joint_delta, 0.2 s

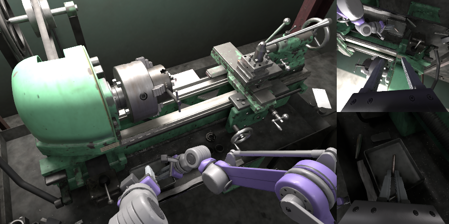R joints -13 48 137 27 60 124, 566 70 25, 29 50 -82, 86 -50 0, 9. L joints 8 -20 89 23 47 -1, 432 177 396, 62 -18 -77, -17 92 -35, 50. Torso joints 283. Camera 177 228 992, 55 -27 -79, -42 -91 2

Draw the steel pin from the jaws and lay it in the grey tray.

R500506504500500500491
